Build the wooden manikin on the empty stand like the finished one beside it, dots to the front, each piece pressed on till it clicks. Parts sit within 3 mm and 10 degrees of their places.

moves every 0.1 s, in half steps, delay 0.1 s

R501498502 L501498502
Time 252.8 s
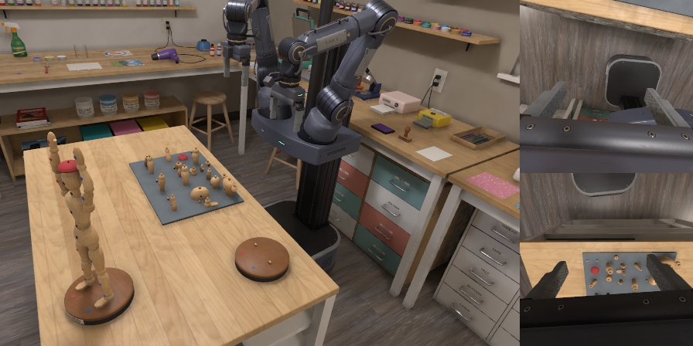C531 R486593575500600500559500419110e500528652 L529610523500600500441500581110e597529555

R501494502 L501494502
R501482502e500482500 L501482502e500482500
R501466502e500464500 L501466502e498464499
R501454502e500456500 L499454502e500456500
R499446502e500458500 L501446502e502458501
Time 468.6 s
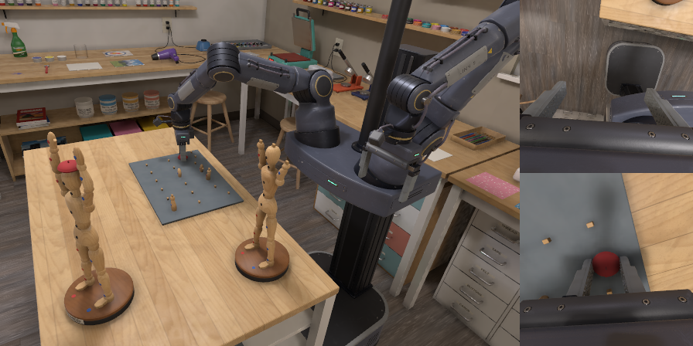C531 R437670561500600499471501596037e480562518 L583609433500600500442500581110e644509459

hold
hold
R502500501
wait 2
R502488501
R502474501499500502500
R502454501498500506500
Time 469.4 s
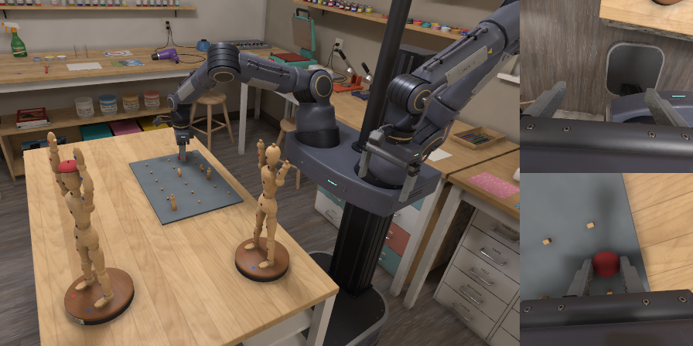C531 R437669561500600500471500596036e480562517 L583609433500600500442500581110e644509459

R502436501497500510500
R505416497493500519500e536424504
R511404497491500526500e549406510
R518394495489500530500
R523396492489500532500
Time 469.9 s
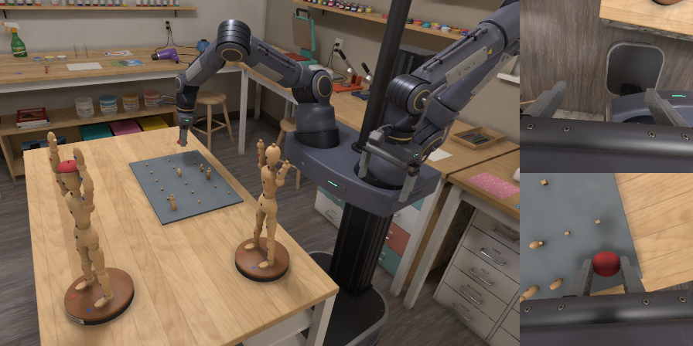C531 R438650561486599495471501596036e488544518 L583609433500600500442500581110e645510459

R528402489488500534500
R532402488488500534500e596400550
R535404485488500534500e605410556
R534408482488500534500e614420567
R535414479486500534500e611442550
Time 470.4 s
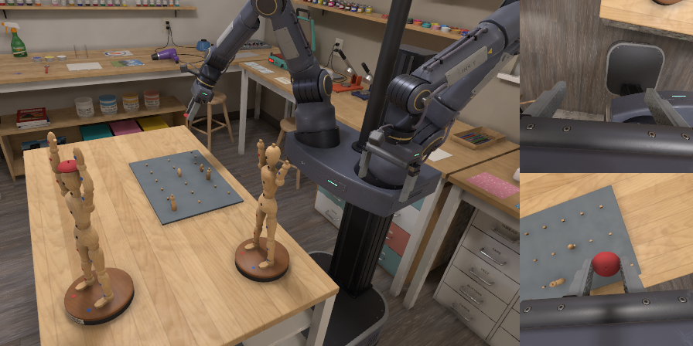C531 R446622557455588485471502596036e514515531 L583609433500600500442500581110e644509459

R536416475486500534500e602466508
R533412470488500536500e597480473
R531408465488500536500
R527408462488500536500
R524410457488500536500
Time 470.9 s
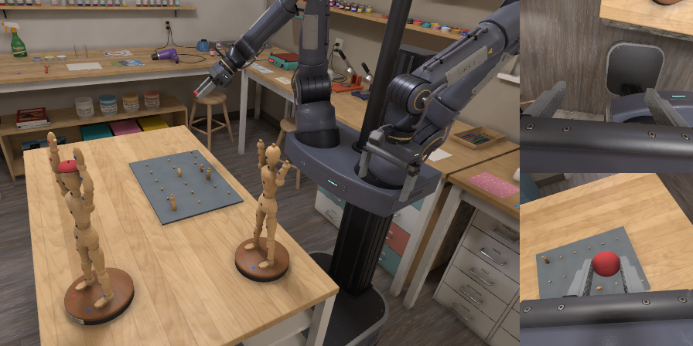C531 R455599550430567475470504595036e542505532 L583609433500600500442500581110e644509459

R522408450489500539500
R518408443489500539500
R514408435487498538500
R508412427488498536500
R498424418488500534500
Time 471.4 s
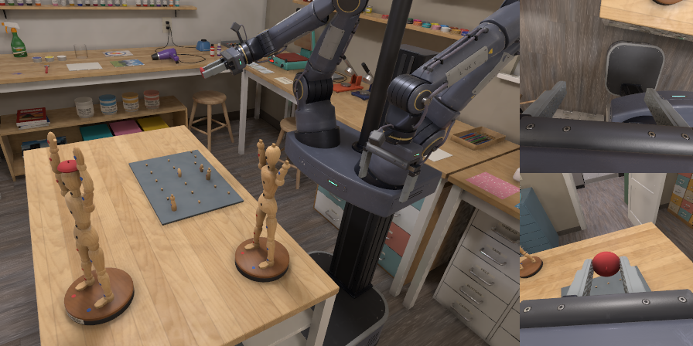C531 R461575536412537469469504595036e566512515 L583609433500600500442500581110e644509459

R489440414488500534500
R484472423490498528500
R482500439492498523500
R484518467493500517500
R493524490497500510500
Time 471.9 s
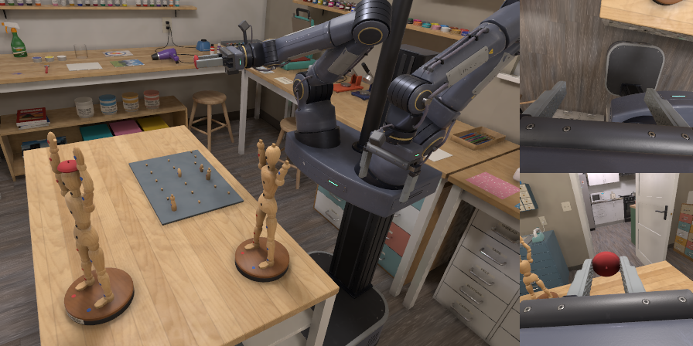C531 R459564514406508467467504594036e574527496 L583609433500600500442500581110e644509459

R500516500499500504500
hold
hold
hold
hold
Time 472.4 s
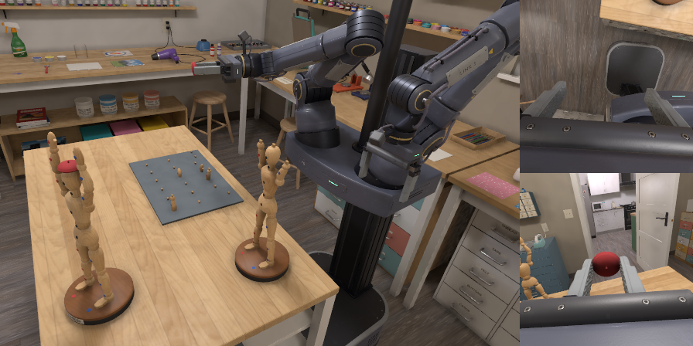C531 R458567513406503467467504594036e570532490 L583609433500600500442500581110e644509459

hold
R499500504
hold
hold
R499500502
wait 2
R504490495501492496500
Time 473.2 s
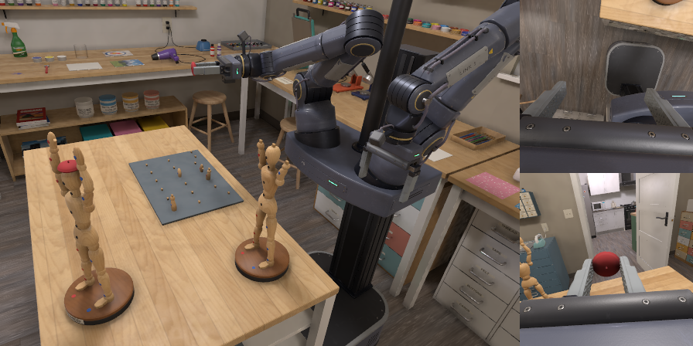C531 R457567513406503467467504594036e569531490 L583609433500600500442500581110e644509459

R508480486502482492500
R517478476505474489500
R525480463506468485500
R529486456509466484500
R527490456511468484500
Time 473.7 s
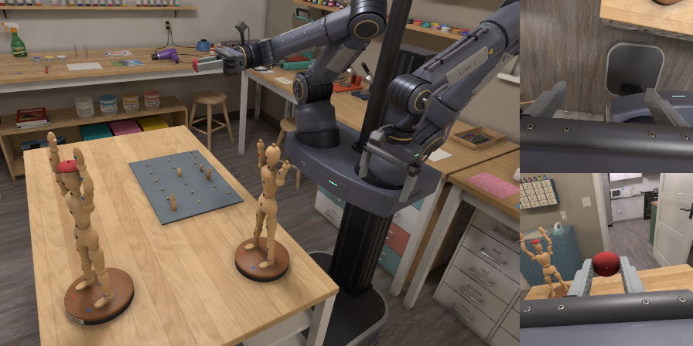C531 R461563507414513450451505587036e573521503 L583609433500600500442500581110e644509459

R526494458512468487500
R528498458512466487500e499478539
R528500460512466487500
R528500460514466487500
R527500462514466487500
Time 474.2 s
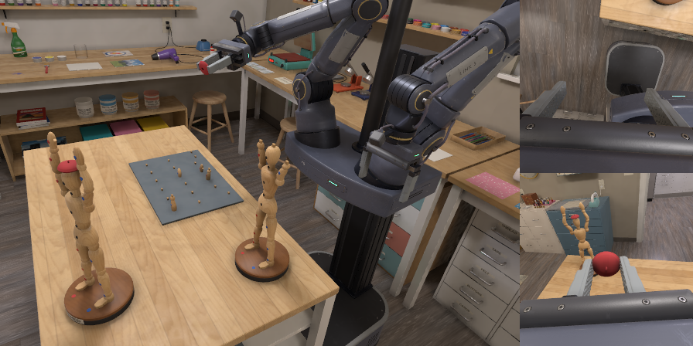C531 R468562494436530429427504568036e575513516 L583609433500600500442500581110e644509459

R529500462515466490500
R529500464515466492500
R528500466515466492500
R528502466517466492500
R528502468518466495500
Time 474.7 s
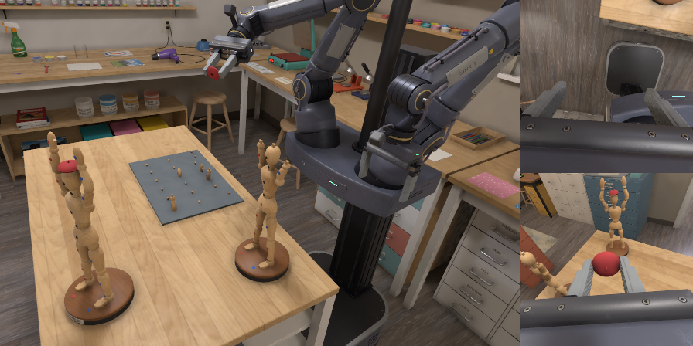C531 R476562484465546418409504542036e570510522 L583609433500600500442500581110e644509459

R525502470516466494500
R525502470516466496500e472498494
R527502470518466497500
R527502470519466499500
R527502470518466501500
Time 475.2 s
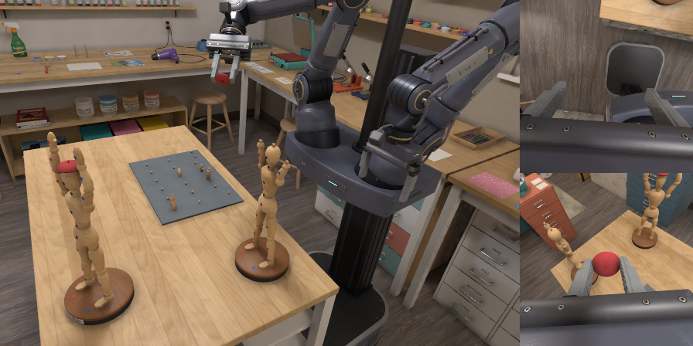C531 R483563475493561421401504511036e563509522 L583609433500600500442500581110e644510459

R524502473516466500500
R524504473516466500500
R524504473518466503500
R524502473517468505500
R523502475517468507500e488514470
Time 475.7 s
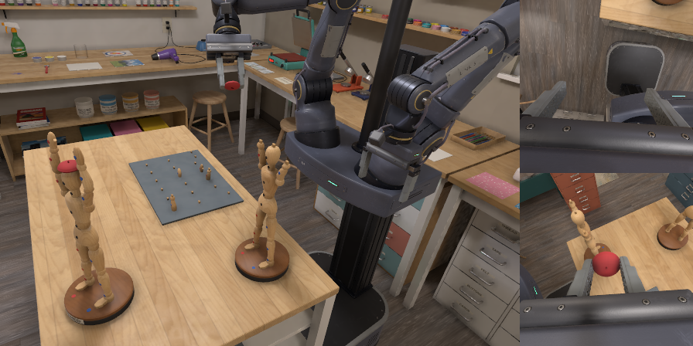C531 R490564466517574434402503479036e556510518 L583609433500600500442500581110e644510459

R523504475517466507500
R523504475515466506500
R522504475514468508500
R522504475514466510500
R522504475514466510500
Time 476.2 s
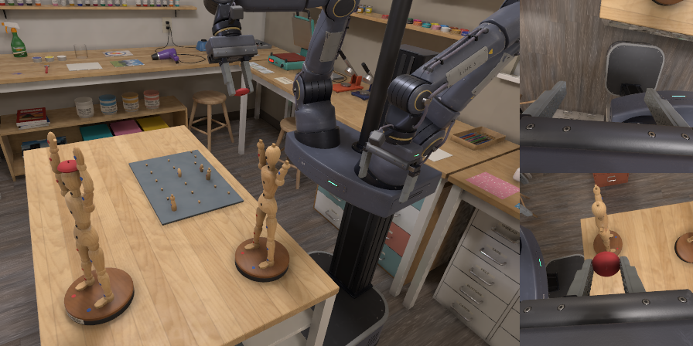C531 R496566459529584454413503450036e553513510 L583609433500600500442500581110e644510459

R520504474513468512500
R520504474513468514500
R520504474513466514500
R520504474511466513500e492510483
R518504472509466513500
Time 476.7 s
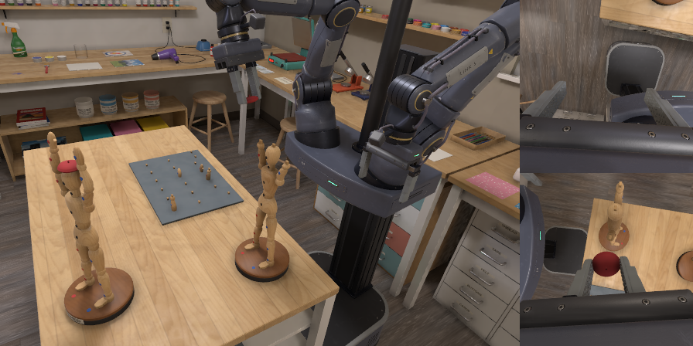C531 R501567451530592476433502426036e552518503 L583609433500600500442500581110e644510459

R518506472508466515500
R519508470508466517500
R519508468506468516500
R519508468505466518500
R517510467505466518500
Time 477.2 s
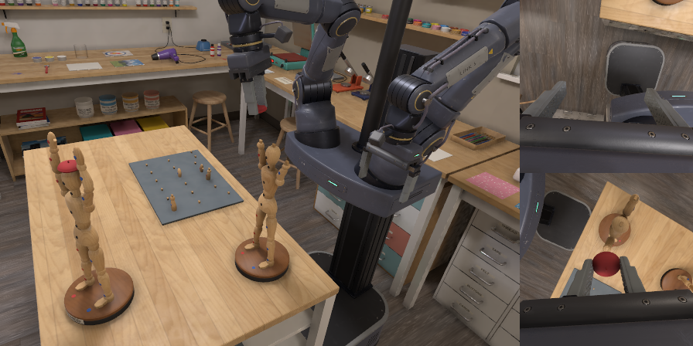C531 R506569442521597492460501408036e552522497 L583609433500600500442500581110e644509459

R517512467503468518500
R517516467501468517500
R517520469501468517500
R513524477500472515500
R506522487499480512500e524512490
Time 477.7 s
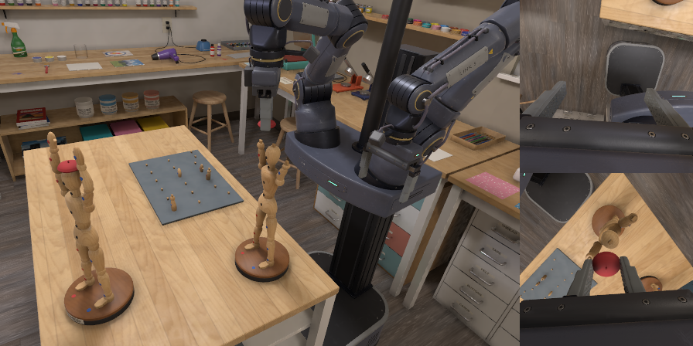C531 R511574432505600501491501400036e557528492 L583609433500600500442500581110e644509459

R502512499e517510492
R501502502499496502500e505504497
hold
hold
R507502504500502500500
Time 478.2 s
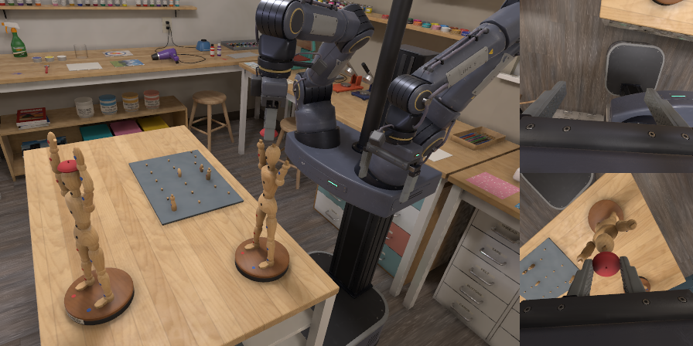C531 R512577430500600500501500400036e560529490 L583609433500600500442500581110e644510459

R515506504500504500500
R517510505499504502500
R513512506
R509510507500502500500
R503508503
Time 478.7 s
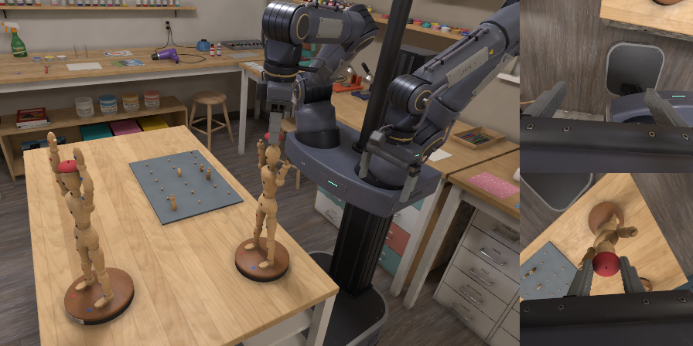C531 R515579430499600500499500400036e564529491 L583609433500600500442500581110e644510459

R501508502
R501508502
R501506502
R501508502
R501510504
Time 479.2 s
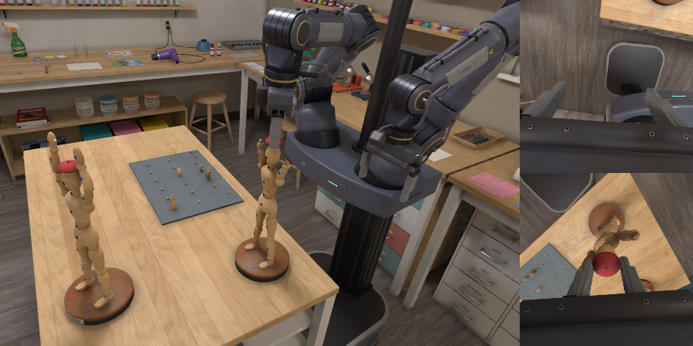C531 R515582430499600501498501400036e564530491 L583609433500600500442500581110e644510459

R501510504
hold
hold
hold
R499508502
R499514502
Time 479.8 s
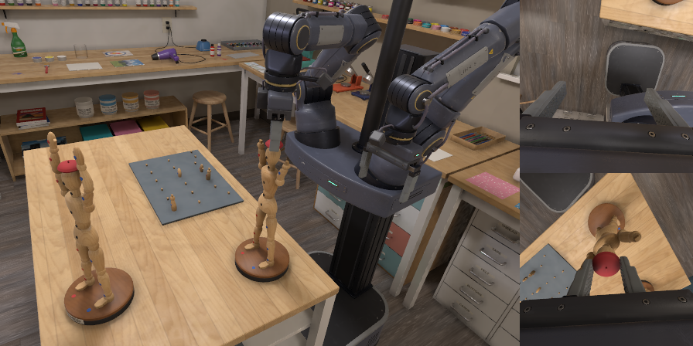C531 R515584430499600500498500400036e565530491 L583609433500600500442500581110e644510459

R501516504
R501520504
hold
hold
hold
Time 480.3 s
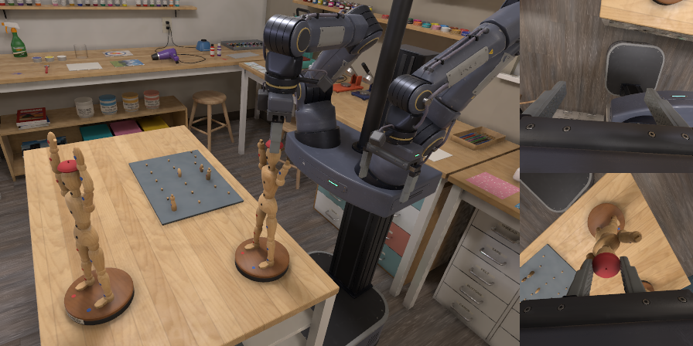C531 R515585430499600500498500400037e565530491 L583609433500600500442500581110e644510459

R499504502
R499496502
R499494504
hold
hold
hold
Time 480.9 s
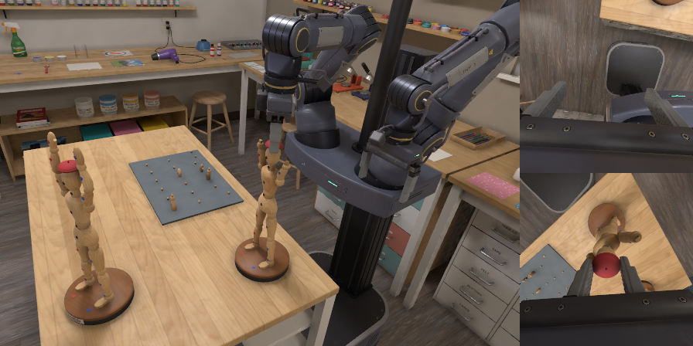C531 R515585430499600501498501400036e565530491 L583609433500600500442500581110e645510459

R501494502500500500517
hold
hold
hold
R499500504
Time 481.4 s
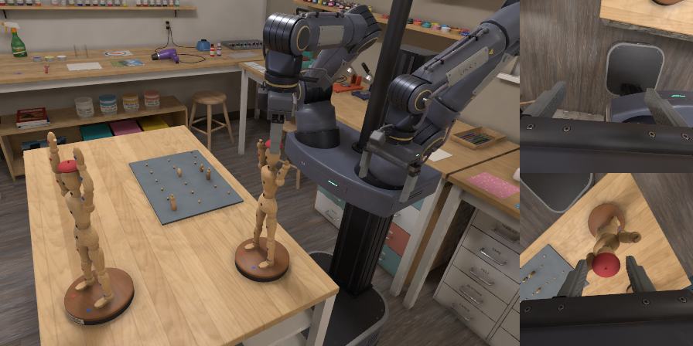C531 R515584430499600501498501400053e565530491 L583609433500600500442500581110e645510459

hold
hold
hold
R501488502498500499482
R496476505
R479472515500504500500
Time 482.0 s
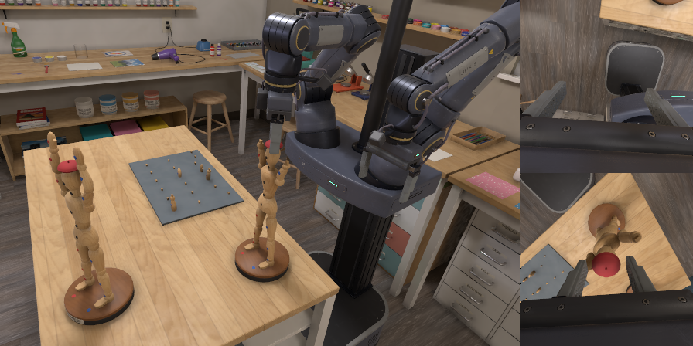C531 R515583430500600500498500400053e564529491 L583609433500600500442500581110e644510459

R459478528500510500500e483494501
R437494547500516500500e481492503
R425514560500518500500e478490506
R422526570500520500500e477490508
R428532573500520500500e479492507
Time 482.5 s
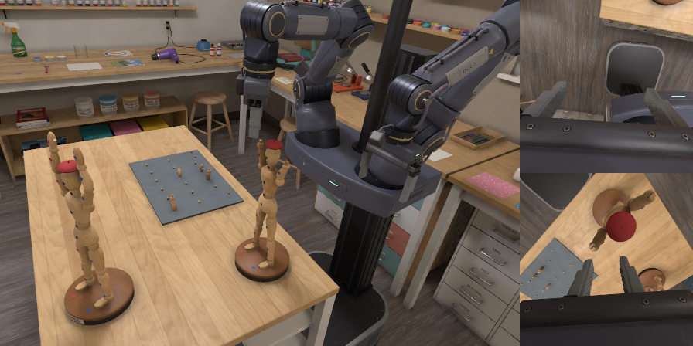C531 R502581439500600500487500401035e559527493 L583609433500600500442500581110e644509459

R430536578499522502500
R437538578499524502500
R442542581500524500500
R448544583500524500500e479500502
R453546587500526500500e480502498
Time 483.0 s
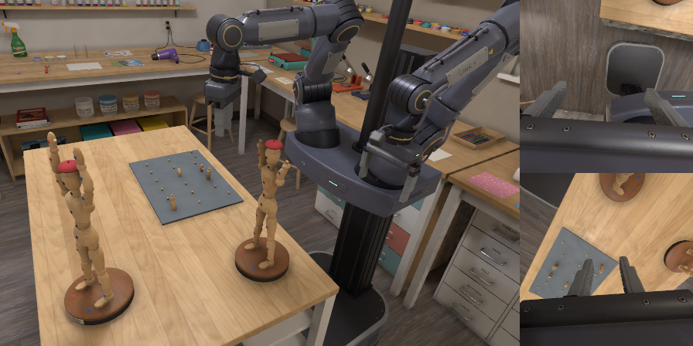C531 R484591459500600500467500406035e553524495 L583609433500600500442500581110e644509459

R459548588500524500500e477500500
R463550589500524500500
R466550590502526501500
R470552591502526501500
R475556591499524502500e467506499
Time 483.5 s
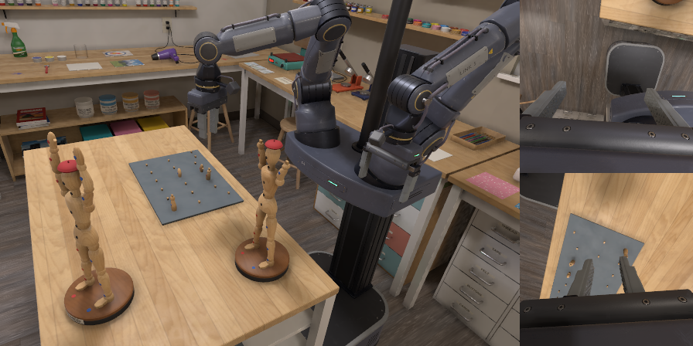C531 R472605483500600500445500417035e546525495 L583609433500600500442500581110e644509459

R482558588499524502500
R487560590500524500500
R491562585500524500500
R495568586500524500500
R498572582500522500500e446520501
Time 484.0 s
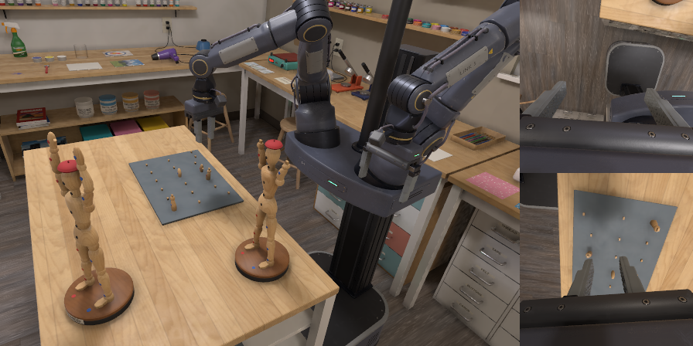C531 R467622507500600500427500432035e534526496 L583609433500600500442500581110e644509459

R502576573500520500500
R505574557500518500500
R507568541500514500500
R506552524500510500500
R503538511499506502500
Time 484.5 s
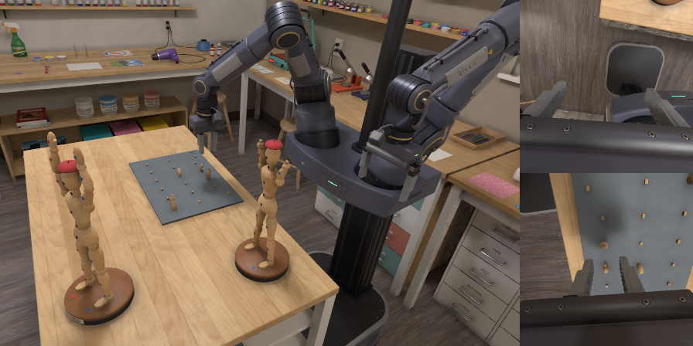C531 R467642525501600500416500446035e519532498 L583609433500600500442500581110e645510459

R501518502
R501504502500502500500
hold
hold
hold
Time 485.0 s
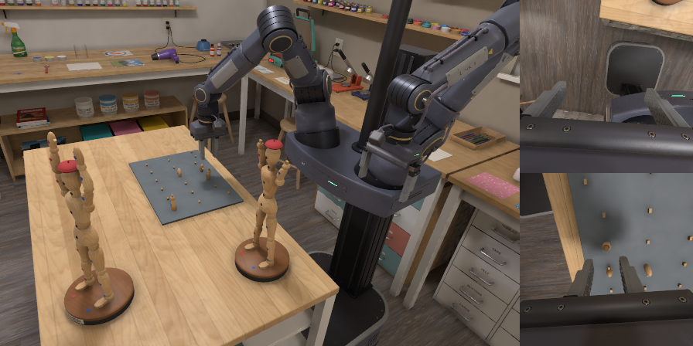C531 R467647526500600500414500449035e515534498 L583609433500600500442500581110e645510459

hold
R502500499
hold
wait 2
Re497492510
Re488472536
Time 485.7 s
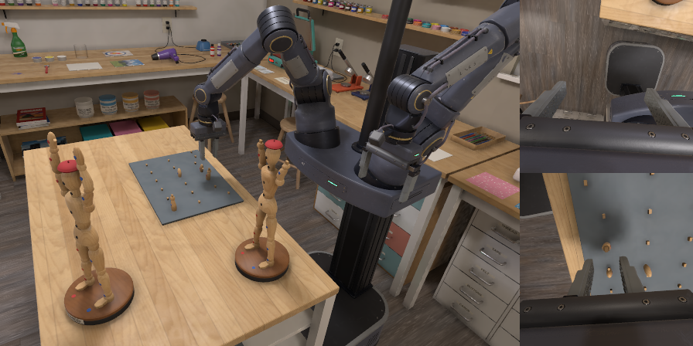C531 R467648526500600500414500449035e516534498 L583609433500600500442500581110e645510459

Re481460559
Re480462565
Re480466565
Re481472561
Re482478557
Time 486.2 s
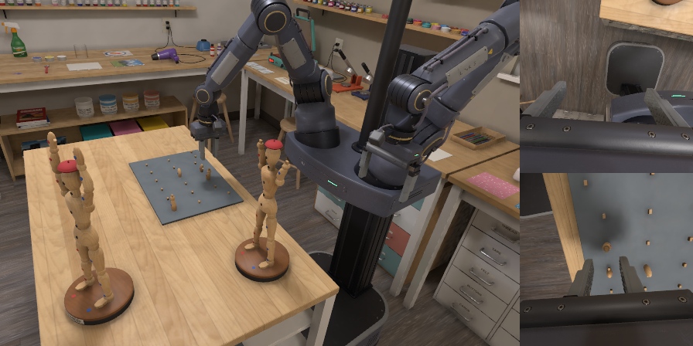C531 R467647526500600500414500449035e511525512 L583609433500600500442500581110e645510459

Re483482553
Re485486548
hold
hold
R502498501e499500504
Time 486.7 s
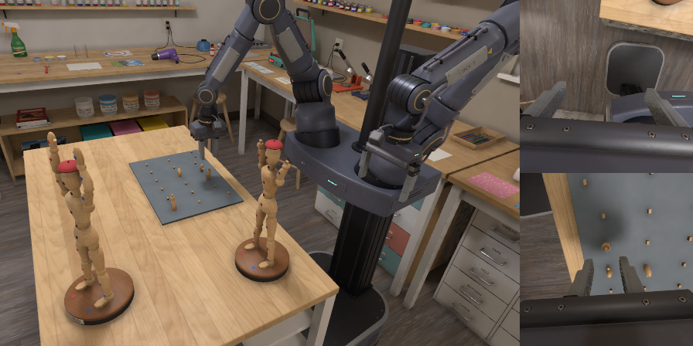C531 R467647526500600500414500449035e507521524 L583609433500600500442500581110e644509459

Re499500504
hold
R501504502
R501514502
R499530502502498501500
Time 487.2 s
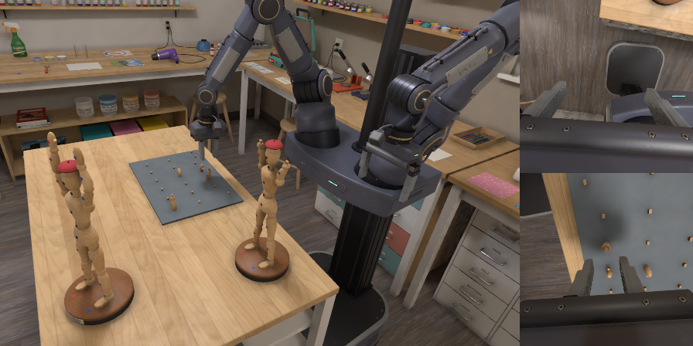C531 R467648526500600500414500449035e506522525 L583609433500600500442500581110e644509459

R499552502
R499566502
R501570504
R501562502
R502546501
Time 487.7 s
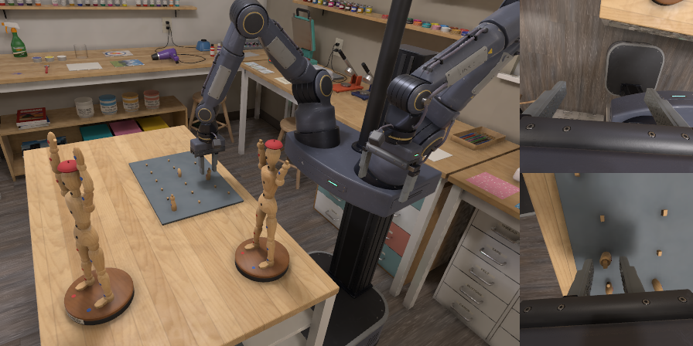C531 R467664526500600501415501448035e496531522 L583609433500600500442500581110e644509459

R502526501
R502510501
hold
hold
R502498501500498500465
hold
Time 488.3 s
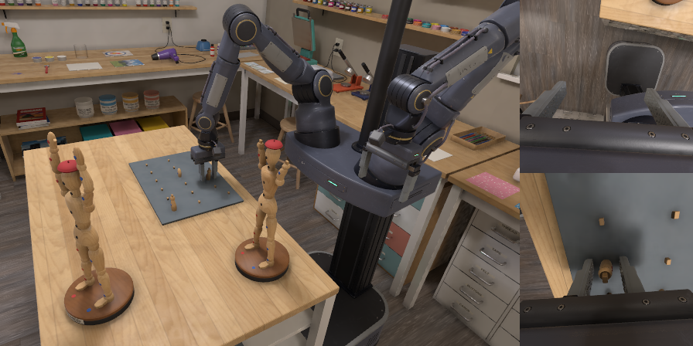C531 R467670526500600501415500448035e492537522 L583609433500600500442500581110e644509459

hold
hold
hold
hold
hold
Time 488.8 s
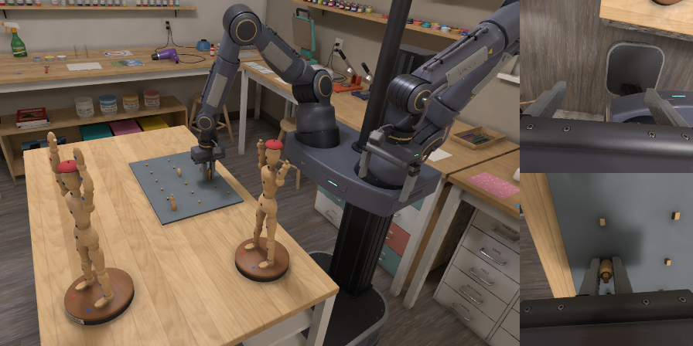C531 R467669526500600501415500447016e492537522 L583609433500600500442500581110e644509459

hold
R501488502
R502474501
R502454499
R503436497
R508418488
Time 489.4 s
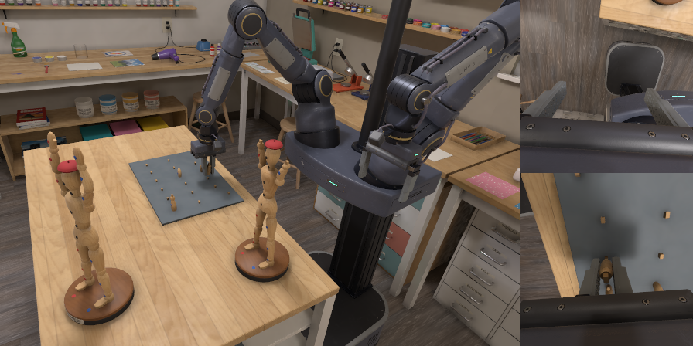C531 R467662526500600500415500447016e495532523 L583609433500600500442500581110e644509459

R513406477
R520406464
R526408453
R528412445
R531416442
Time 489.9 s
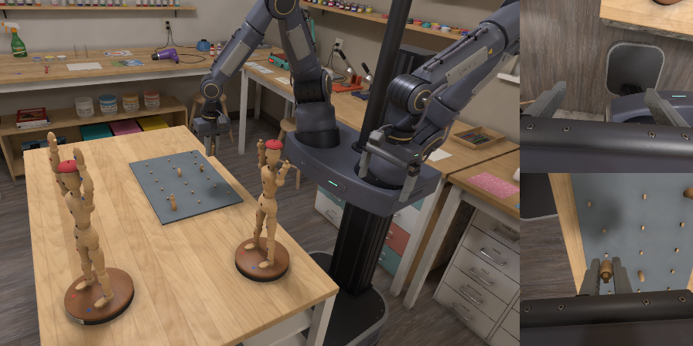C531 R472637516500600500415500447016e516517522 L583609433500600500442500581110e644509459

R532420438
R533422432
R535428433
R536428429
R536432429
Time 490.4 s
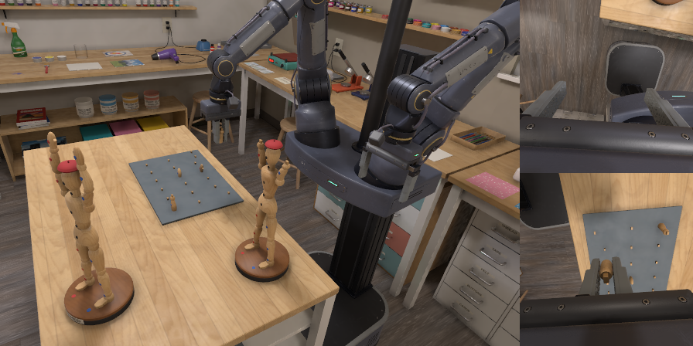C531 R481616498500600501415500447016e536509522 L583609433500600500442500581110e644509459

R537434427500502500500
R537436425
R538438423
R540438422
R540442424
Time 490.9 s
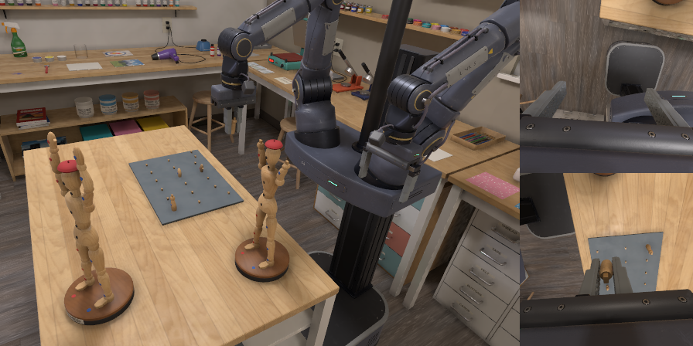C531 R491598477500600501414500448016e547508521 L583609433500600500442500581110e644509459

R540444424
R541444420
R542448418
R538456423
R536466431
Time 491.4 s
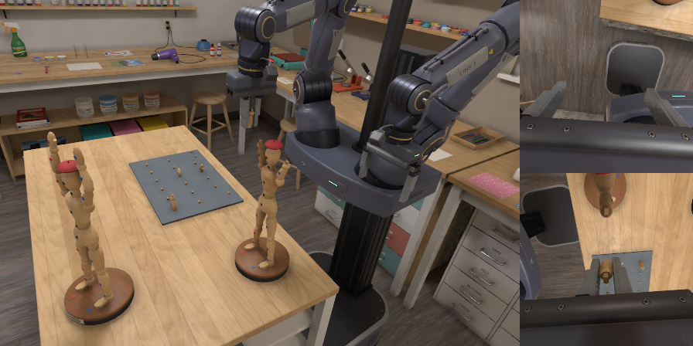C531 R502583455500600501415500448016e553512513 L583609433500600500442500581110e644509459

R531476440
R521494460
R512508480
R504508495
hold
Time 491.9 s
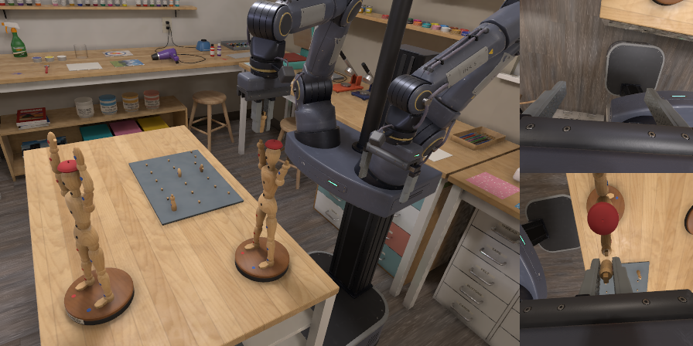C531 R508581443500600501415500448016e554516505 L583609433500600500442500581110e644509459

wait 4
R501498504
hold
hold
R501502502
R502506499
R505508497
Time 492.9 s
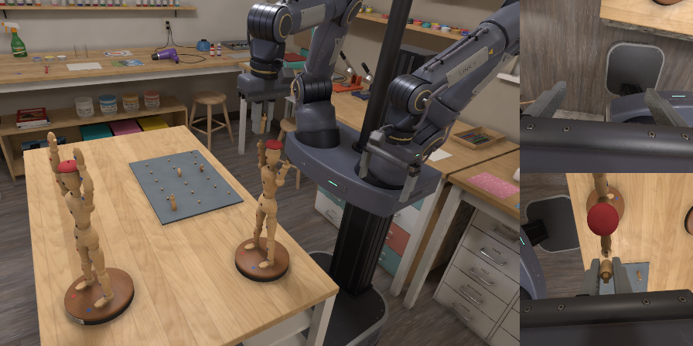C531 R508581442500600501415500448016e554516505 L583609433500600500442500581110e644509459

R502508499
R502508501
R501508502
R501508502
R501506502
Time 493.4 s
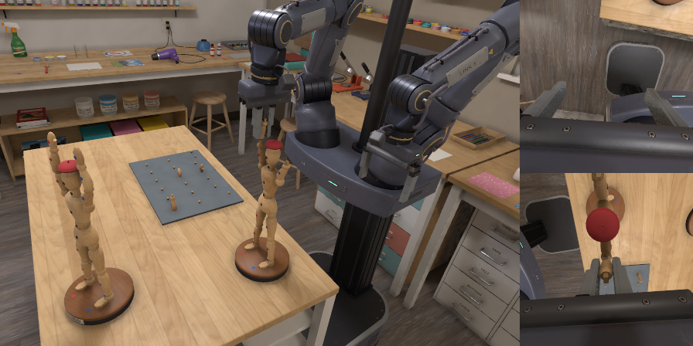C531 R509584442500600501415500448016e554517504 L583609433500600500442500581110e644509459

R501508504
R501508504
R501510502
R501512502
R502514501
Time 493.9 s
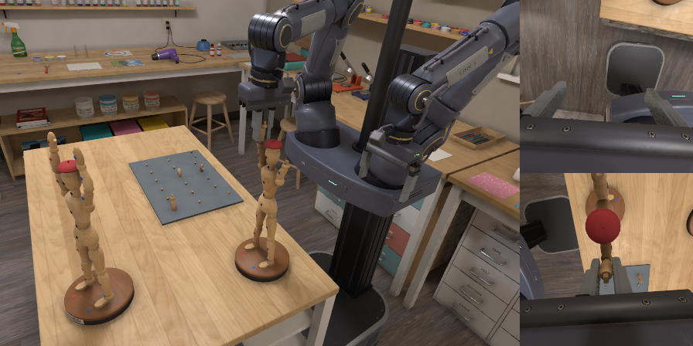C531 R508586442500600501414500448016e555517504 L583609433500600500442500581110e644509459

Re507506491
hold
hold
hold
R502506501
R502498501
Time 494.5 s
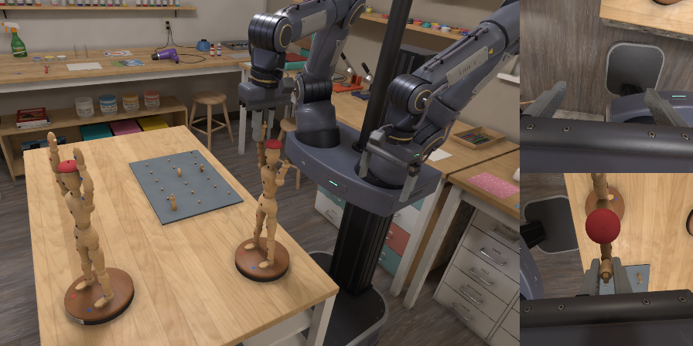C531 R508586442499600501414500448016e555517503 L583609433500600500442500581110e644509459

R499488504
R495476509
R495474511
R497482510
R498490508
